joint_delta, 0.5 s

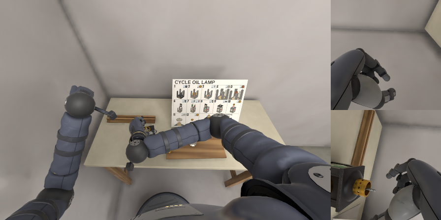R joints 52 12 -93 110 -9 -103 30, 469 0 171, 52 -58 -63, 75 66 1, 58, tips 15 -3 125, 15 95 126, 6 44 74, -10 40 66, -21 39 59. L joints 27 16 -23 120 -18 -98 -12, 557 257 297, 24 66 -71, -97 24 -10, 6, tips 15 -32 124, 15 -63 125, 6 -43 74, -10 -41 66, -22 -39 59. Torso joints 842. Camera 124 -16 708, 61 -14 -78, -22 -97 0

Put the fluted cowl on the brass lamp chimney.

R438627633625585480604479t500515487i500486485m500500500r500500499l500500499 L500500500500500500500501t500500500i500501500m500500500r500500500l500500500
